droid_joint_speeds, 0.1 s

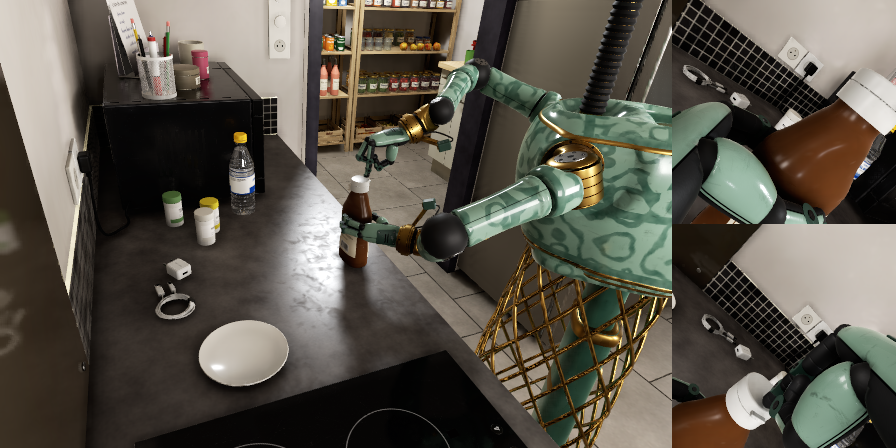R joints 109 13 75 103 -135 -48 81, 444 93 216, 30 23 -93, 74 55 38, 0, tips 18 37 68, 15 38 104, 5 37 63. L joints 69 41 57 115 -38 87 29, 453 111 116, 76 -64 -7, -64 -77 0, 45, tips 12 -8 104, 18 -65 106, 3 -65 105. Torso joints 786. Camera 190 955 596, 30 -82 -49, -93 -37 6

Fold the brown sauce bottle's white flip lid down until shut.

[0.56, 0.17, 0.18, 0.10, 0.77, -0.03, -0.36, 1.00, 0.000, 0.000, 0.000, 0.000, 0.000, 0.000, 0.000, 0.000, 0.000, 0.15, 0.09, 0.03, 0.27, 0.10, 0.05, -0.16, 0.63, 0.000, 0.000, 0.000, 0.000, 0.000, 0.000, 0.000, 0.000, 0.000, 0.001]
